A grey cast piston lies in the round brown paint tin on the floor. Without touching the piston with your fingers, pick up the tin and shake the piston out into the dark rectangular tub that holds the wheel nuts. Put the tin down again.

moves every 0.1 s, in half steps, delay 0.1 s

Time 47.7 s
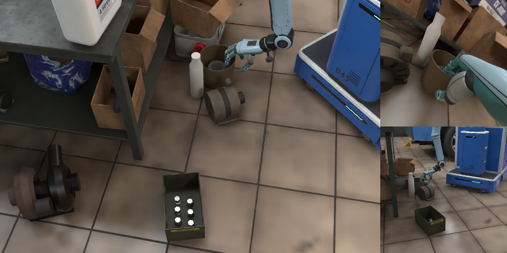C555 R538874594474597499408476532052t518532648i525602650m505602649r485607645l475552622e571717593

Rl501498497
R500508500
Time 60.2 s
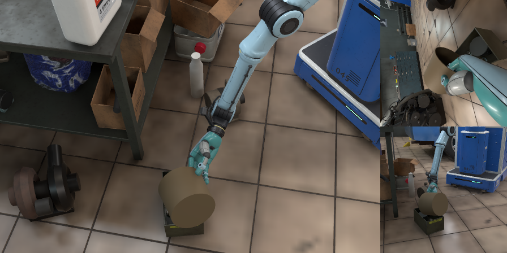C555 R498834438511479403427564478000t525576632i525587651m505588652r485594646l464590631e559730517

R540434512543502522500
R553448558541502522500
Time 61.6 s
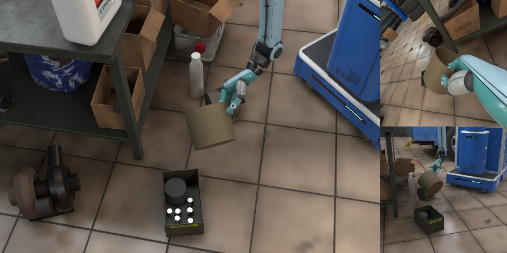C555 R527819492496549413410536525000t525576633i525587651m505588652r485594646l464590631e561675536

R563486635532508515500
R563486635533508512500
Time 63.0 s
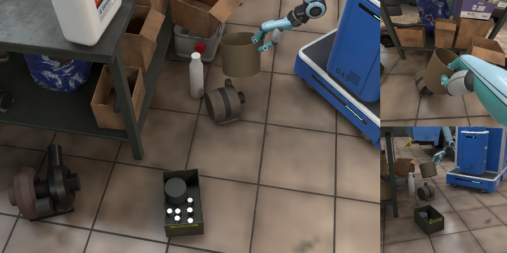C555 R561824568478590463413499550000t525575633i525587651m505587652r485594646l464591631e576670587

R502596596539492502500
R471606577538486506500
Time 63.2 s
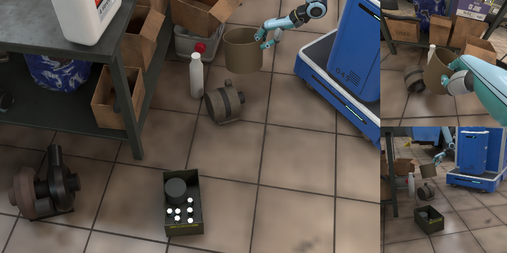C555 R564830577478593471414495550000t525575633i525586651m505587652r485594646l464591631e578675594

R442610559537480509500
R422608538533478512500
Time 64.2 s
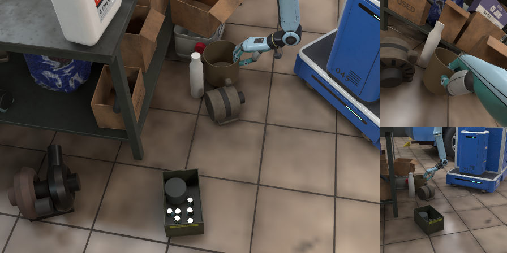C555 R544869591473596496408476529000t525575633i525586651m505587652r485594646l464591631e577714595

R498538501
R500530500
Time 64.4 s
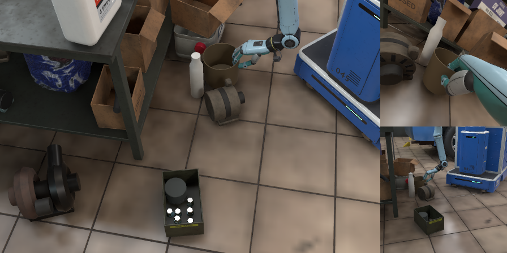C555 R544873592473596496408475529000t525575633i525586651m505587652r485594646l464591631e577718595

R500518500
hold
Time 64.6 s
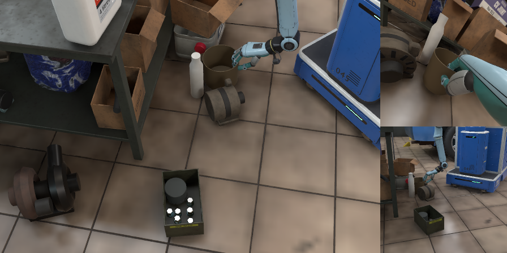C555 R543876592473596496408475529000t525575633i525586651m505587652r485594646l464591631e577721594

hold
hold
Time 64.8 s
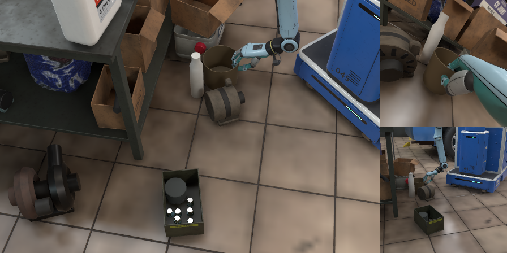C555 R543877592472596497408474529000t525575633i525586651m505587652r485594646l464591631e578722594

hold
Rt495476512i500513501m500511501r500513500l504489500
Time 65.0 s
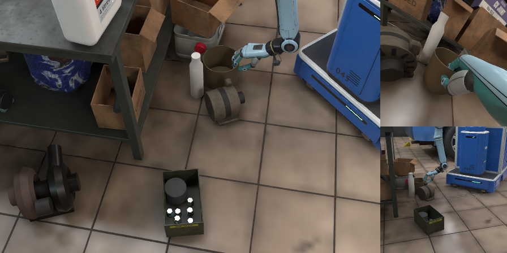C555 R543877592472596497408474529000t525575633i525586651m505587652r485594646l464591631e578723594

Rt499479509i499513500m500513502r501513500
Rt504475511i498513500m501513502r502513500
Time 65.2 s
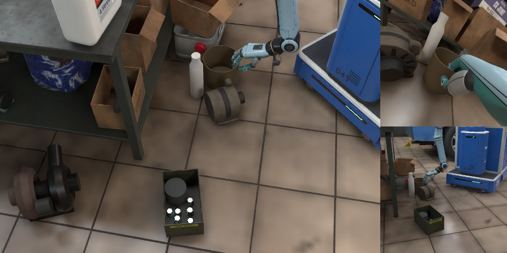C555 R543877592472596497408474529007t523566638i525592652m505591652r485599646l466586631e578723594

R502502499502500499500t502472508i499513499m500513501r501513499l501497500
Rt498472507i501512499m500509499r499513499
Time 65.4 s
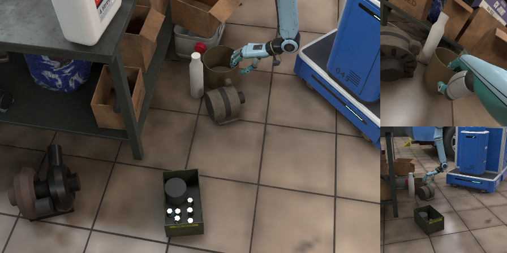C555 R543877592472596497408474529031t526551644i523600651m506600654r487607646l468580631e578723594

Rt495472504i501510499m499507498r498511499
Rt495471501i501507499m500506497
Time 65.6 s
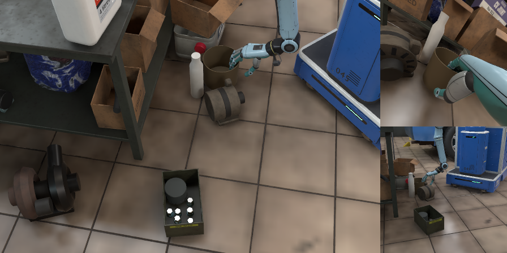C555 R543877592472596497408474529059t524531649i524609651m505607653r486617646l468580631e578723594

Rt495472500i500505500m500507498
Rt497479499i500504500m500508498
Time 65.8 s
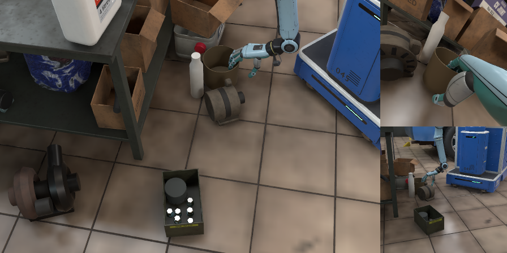C555 R543877592472596498408474529081t521513650i524613650m505611651r485620645l468580631e578723594

Rt498488498i500504499m500508498
Ri501504499
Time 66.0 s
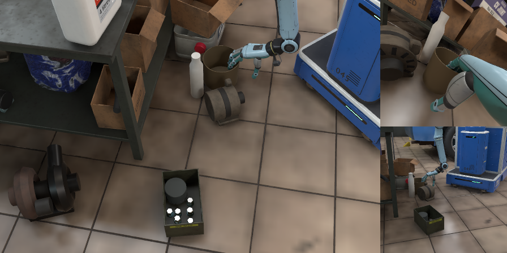C555 R543877592472596498408474529099t518499649i524616650m505616650r485620645l468580631e578723594

hold
Rt500499500i500502500
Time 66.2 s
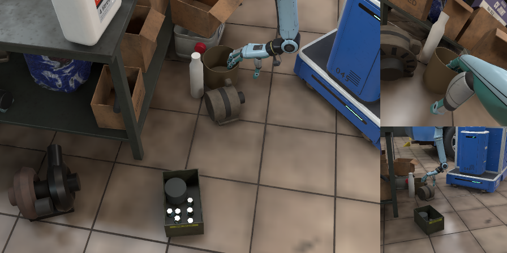C555 R543877592472596498408474529106t518496648i525619649m505620649r485620645l468580631e578723594

hold
R500486500
R500464500
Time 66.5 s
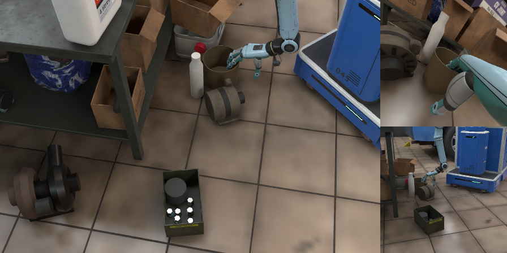C555 R543877592472596498408474529107t518496648i525620649m505620649r485620645l468580631e578723594

R500436500
R502412499
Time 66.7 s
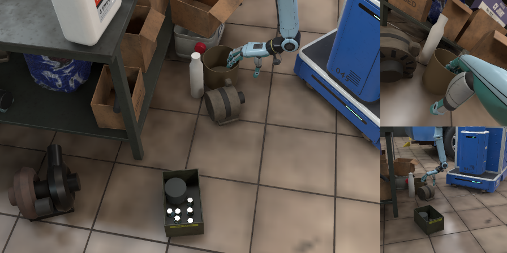C555 R543874592472596498408474529107t518496648i525620649m505620649r485620645l468580631e577721594

R504394499
R511384496
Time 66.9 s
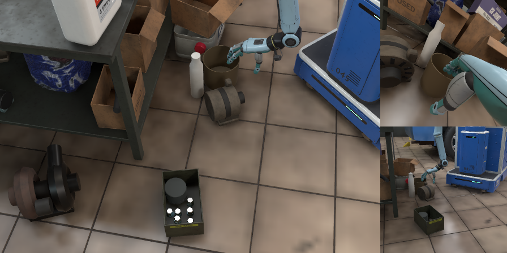C555 R543867592472596498408474529107t518496648i525620649m505620649r485620645l468580631e577715594

R517386494
R522394491
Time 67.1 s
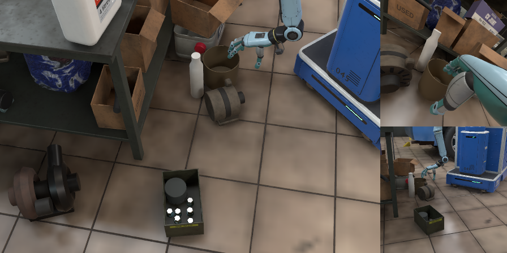C555 R544858591472596498408474529107t518496648i525620649m505620649r485620645l468580631e576706594

R522406491
R524422490
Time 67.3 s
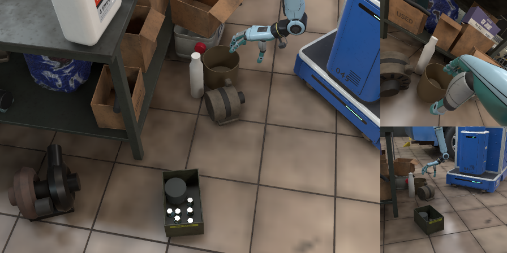C555 R546849591472596498408473529107t518496648i525620649m505620649r485620645l468580631e576697594

R519442494
R513466496
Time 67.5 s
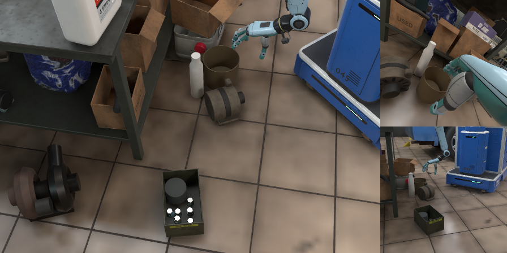C555 R548843590472596498408474529107t518496648i525620649m505620649r485620645l468580631e577690594

hold
hold
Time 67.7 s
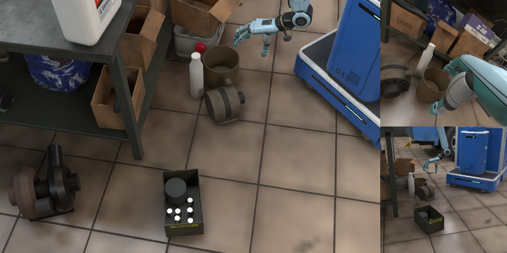C555 R549840590472596498408474529107t518496648i525620649m505620649r485620645l468580631e577687594

hold
hold
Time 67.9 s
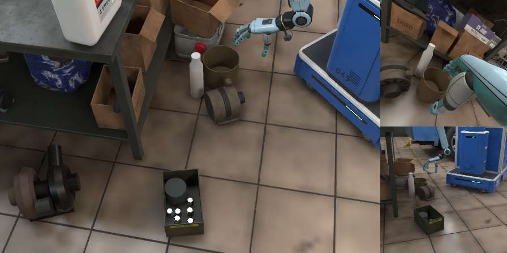C555 R549840589472596498408474529107t518496648i525620649m505620649r485620645l468580631e577686594

hold
hold
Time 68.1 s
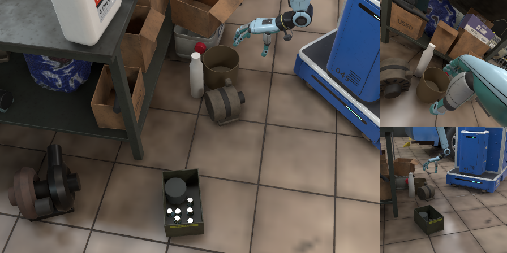C555 R549840590472596498408474529107t518496648i525620649m505620649r485620645l468580631e577686594

hold
hold
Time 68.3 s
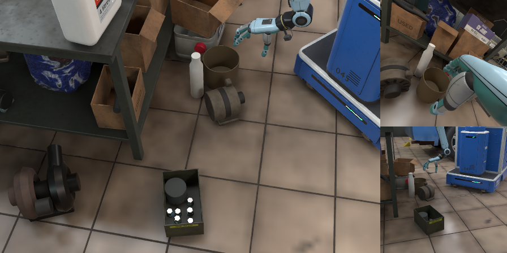C555 R549840590472596498408474529107t518496648i525620649m505620649r485620645l468580631e577686594

hold
hold
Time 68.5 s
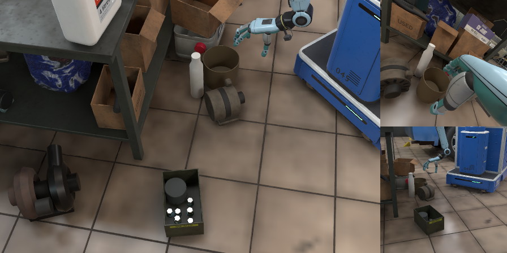C555 R549840590472596498408474529107t518496648i525620649m505620649r485620645l468580631e577686594

done
